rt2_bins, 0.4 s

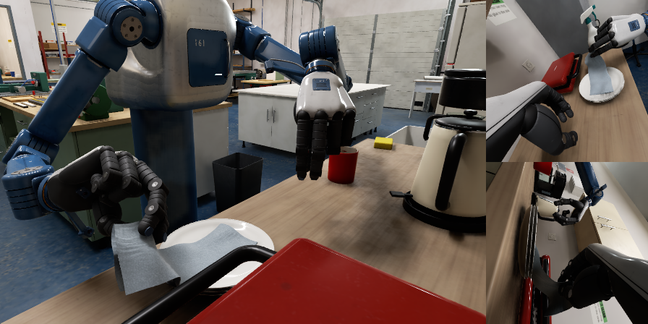R 651 -566 118, 96 -21 -20, 29 79 54, 0, tips 25 59 175, 35 77 178, 9 73 176, -14 61 79, -31 59 72. L 702 -219 133, 4 -5 -100, -56 83 -7, 32, tips 21 -40 176, 34 -93 178, 9 -93 178, -14 -57 94, -30 -56 84. Camera 989 -747 344, -62 71 -32, 75 66 0

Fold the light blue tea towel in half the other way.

0 128 137 134 76 135 148 255 128 128 128 128 128 128 128 128 128 128 128 128 128 128 128 128 128 128 128 128 128 195 128 128 128 128 128 128 128 128 128 128 128 128 128 128 128
